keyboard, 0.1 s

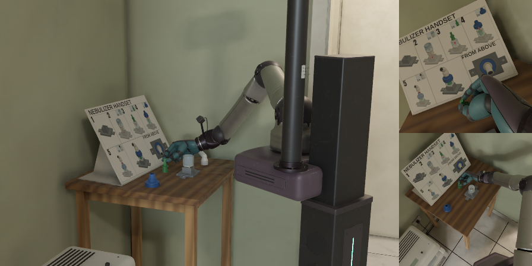R -124 539 2001, -66 52 -54, -64 -1 77, 2, tips 15 33 124, 16 56 125, 6 44 74, -10 40 66, -21 39 59. Camera 589, 0 21 98, 100 -1 0

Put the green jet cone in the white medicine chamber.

> r1 x2 little 1 0 -1
